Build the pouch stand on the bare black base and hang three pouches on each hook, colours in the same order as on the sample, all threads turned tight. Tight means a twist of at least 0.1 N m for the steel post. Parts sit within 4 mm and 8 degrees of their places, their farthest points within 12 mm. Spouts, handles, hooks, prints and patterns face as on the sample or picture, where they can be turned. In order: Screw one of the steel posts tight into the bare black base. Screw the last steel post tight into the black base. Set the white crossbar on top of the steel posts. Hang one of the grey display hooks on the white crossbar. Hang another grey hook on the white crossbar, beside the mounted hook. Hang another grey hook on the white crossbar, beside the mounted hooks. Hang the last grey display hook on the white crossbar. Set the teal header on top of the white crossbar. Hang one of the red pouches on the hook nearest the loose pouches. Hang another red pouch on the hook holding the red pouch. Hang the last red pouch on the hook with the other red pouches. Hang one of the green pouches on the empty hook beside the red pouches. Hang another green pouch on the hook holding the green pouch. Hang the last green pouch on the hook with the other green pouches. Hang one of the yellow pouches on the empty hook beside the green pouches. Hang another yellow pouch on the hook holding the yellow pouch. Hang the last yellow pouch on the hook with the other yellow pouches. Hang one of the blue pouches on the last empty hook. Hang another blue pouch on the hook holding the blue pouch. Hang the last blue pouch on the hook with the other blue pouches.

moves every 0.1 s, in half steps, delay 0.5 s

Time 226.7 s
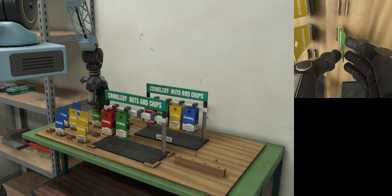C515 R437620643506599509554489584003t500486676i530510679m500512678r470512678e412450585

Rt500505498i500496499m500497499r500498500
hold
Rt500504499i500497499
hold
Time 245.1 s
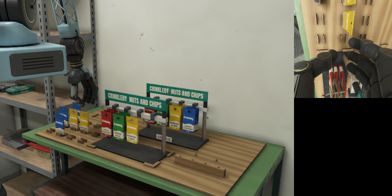C515 R425604615512598516556480580018t500478676i530519678m500519678r470519678e400428574

hold
R502508504494500505500
R504516508489500509500
R507524507490500507500
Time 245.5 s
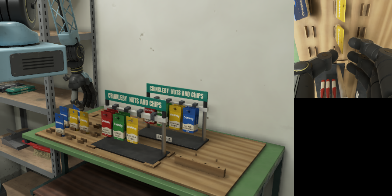C515 R423612622511598516556481581018t500478676i530519678m500519678r470520678e400434577

R502528504494500505500
R500528500
R501526498
R503516500
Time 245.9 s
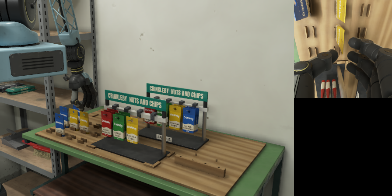C515 R423612623509599513556484581018t500478676i530519678m500519678r470520678e403436579

hold
R498500499
Rt500502500i500498500m500498500r500498500
R500500500t500505500i500495500m500494500r500495500
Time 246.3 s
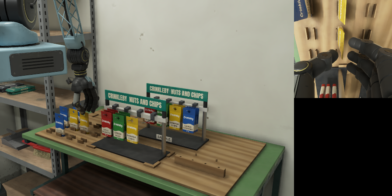C515 R424619623506599509557490582018t500478676i530519678m500519678r470520678e405442581

Rt500505500i500495500r500495500
Rt500505500i500495500m500494500r500495500
Rt500505500i500495500m500494500r500495500
Rt500505500i500495500m500494500r500495500
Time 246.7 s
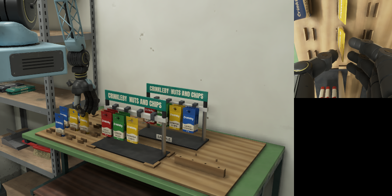C515 R424620623506599509557489582018t500478676i530519678m500519678r470519678e406442582

Rt500505500i500494500m500494500r500495500
Rt500505500i500495500r500495500
Rt500502499i500499499m500498499r500499499
Rt500504498i500499499m500497498r500499499
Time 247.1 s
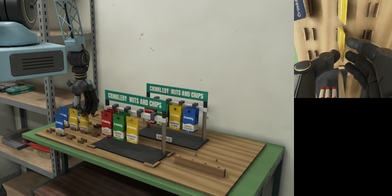C515 R424620623506599509557489582007t500483676i530514678m500513678r470514678e406442582

Rt500504497m500496498
Rt500505498i500498499m500495498r500498500
hold
hold
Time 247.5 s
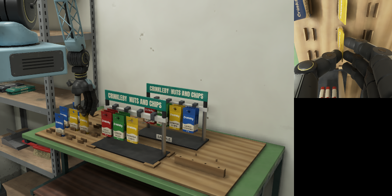C515 R424620623506599509557489582000t500487677i530509679m500509679r470508678e406442582

R501472498
R504446491
R512442462501500498500
R523456430502500497500
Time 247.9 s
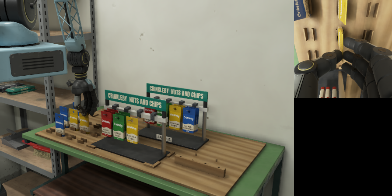C515 R424620623506599509557489582000t500488676i530508678m500509679r470507678e406442582

R530462413503502495500
R533462406505502496500
R531460402505502496500
R535462402504502498500
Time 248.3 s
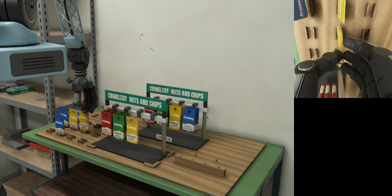C515 R425611620506599510557489582000t500488676i530508677m500509679r470506678e406434577

R536466405502502497500
R543470405503502495500
R551480408505502496500
R563492412505502496500
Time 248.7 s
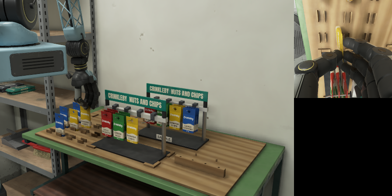C515 R430604603509599513557484581000t500488676i530508677m500509679r470506678e414422569

R574504420505502496500
R578514428504502498500e590516481
R582520433502502497500e592524482
R585522436503502495500e597530478
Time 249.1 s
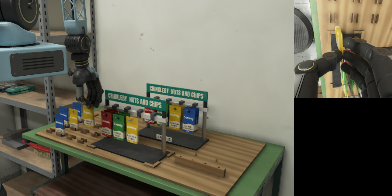C515 R439597582512598517557479579000t500488676i530507677m500509679r470506677e427414561

R587524437505502496500e599534472
R585524440505502496500e595534467
R573522446505502496500e585530467
R557516457
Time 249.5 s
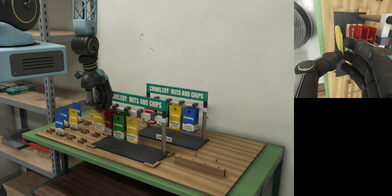C515 R455598565515597520558475577000t500488676i530507677m500509679r470506677e447417556

R533510474501502498500
hold
hold
hold
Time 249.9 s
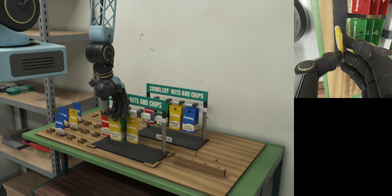C515 R473603553518596523558471576000t500488676i530507677m500509679r470506677e468424549

R508496516
R518494530
R520494534
R517496527
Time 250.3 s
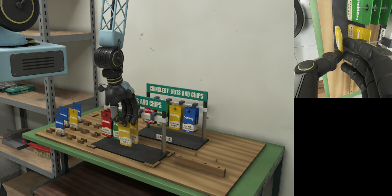C515 R479605548519595524559469575000t500488676i530507677m500509679r470506677e473425547

R515500520
R513502519
R513504519
R513504519
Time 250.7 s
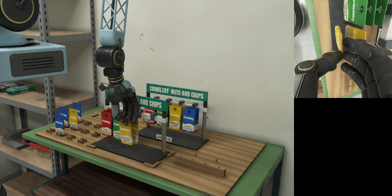C515 R482604553519595524559469575000t500488676i530507677m500509679r470506677e471424547

R514502518
R515500520
R513500519
R512502518
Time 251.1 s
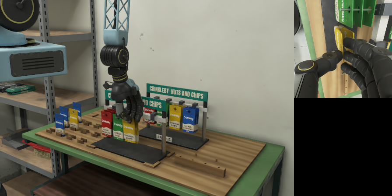C515 R485605557519595524559469575000t500488676i530507677m500509679r470506677e471424547

R509500511
hold
hold
hold
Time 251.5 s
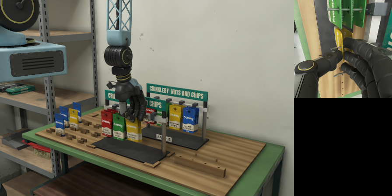C515 R487605561519595524559469575000t500488676i530507677m500509679r470506677e471424547

Rt500503499
Rt500501500m500498500
Rt500499500i500501500m500501500
R498498499r500501500
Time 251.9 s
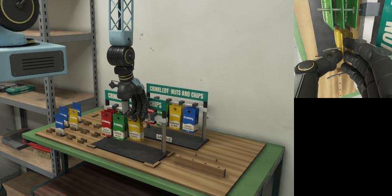C515 R489605563519595524559469575000t500488676i530507677m500509679r470506677e471424547

Rt500499500i500502500m500501500r500502500
Rt500499500i500502500m500501500
Rt500497500i500504500m500503500r500504500
Rt500494499i500506500m500507499r500508500
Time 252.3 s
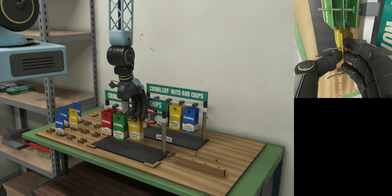C515 R489605563519595524559469575000t500487676i530507677m500510679r470506677e471424547

Ri500506500m500506499
Rt500497500i500504501m500504500r500506501
Ri500503501m500501500
hold
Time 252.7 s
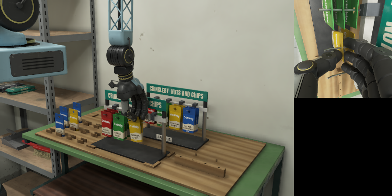C515 R489605563519595524559469575003t500486676i530510677m500512679r470508677e471424547

hold
hold
hold
hold
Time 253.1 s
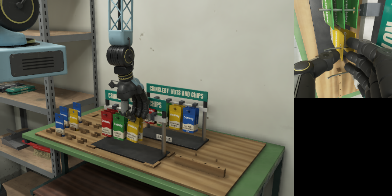C515 R489605563519595524559469575013t500481676i530516678m500517678r470516678e471424547

hold
R497476493
R488456489t500499500i500503500m500501500r500502500
R460458491t500497500i500504500m500503500r500503500
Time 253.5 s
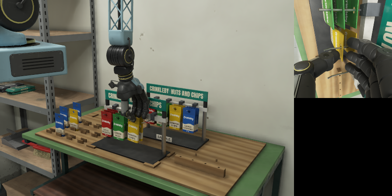C515 R489605563519595524559469575013t500481676i530516678m500517678r470516678e471424547

R432474503500498500500i500503500
R420488529497498500500r500502500
R416498548496498502500
R413502556
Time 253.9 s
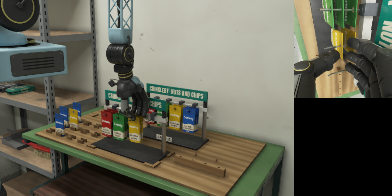C515 R488600562519595524559469575013t500481676i530517678m500517678r470517678e469419544

R413502556498498503500
R413502556
R415502557496498502500
R417504558
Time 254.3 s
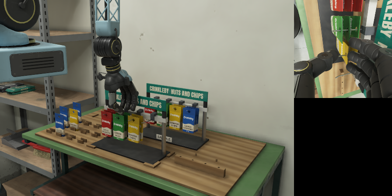C515 R472597567518596523558470576018t500478676i530520678m500520678r470519678e455416551

R419506562499498502500
R424508566498498503500
R428508569496498502500
R432510574
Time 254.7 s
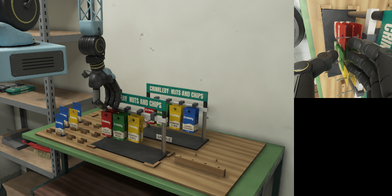C515 R453598579516596521558473577018t500478676i530520678m500520678r470520678e436416560

R434512578499498502500
R439516579498498503500
R443516580
R442514581499498502500
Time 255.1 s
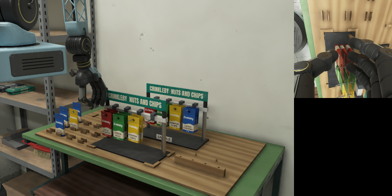C515 R437599593515597519557476578018t500478676i530520678m500520678r470520678e417418566

R439514582499498502500
R442516581497498500500
R445520577499498502500
R458532556499498502500
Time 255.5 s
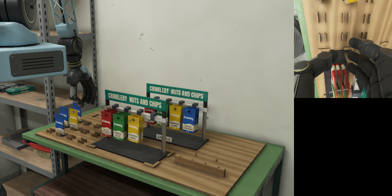C515 R423602611513598518557478579018t500478676i530520678m500520678r470520678e400424571

R477538533
R491526513
R498508503
hold
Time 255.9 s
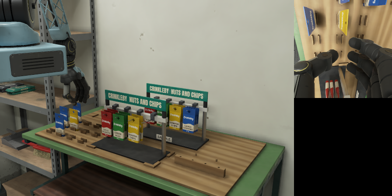C515 R410606628512598516556480581018t500478676i530520678m500520678r470520678e384433575

hold
R504508505495500504500
R506516509489500509500
R506522509490500507500
